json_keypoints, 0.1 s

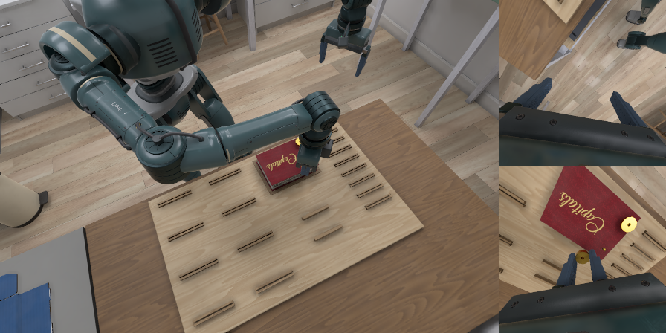R 537 -51 85, -1 -2 -100, -27 96 -2, 24. L 461 300 120, 1 0 -100, -100 4 -1, 110. Base. Camera 648 -397 700, -33 37 -86, 83 56 -8
{"right": {"points": [537.9, -48.8, 204.5, 542.9, -72.2, 84.9, 530.9, -29.9, 84.2]}, "left": {"points": [460.3, 300.4, 240.1, 396.2, 302.6, 119.6, 526.1, 297.9, 120.5]}, "base": [0.0, 0.0, 0.000]}

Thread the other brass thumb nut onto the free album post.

{"right": {"points": [543.7, -7.0, 199.7, 552.3, -25.1, 79.8, 534.7, 8.4, 79.5]}, "left": {"points": [460.1, 300.4, 240.2, 396.0, 302.5, 119.7, 525.9, 297.7, 120.7]}}
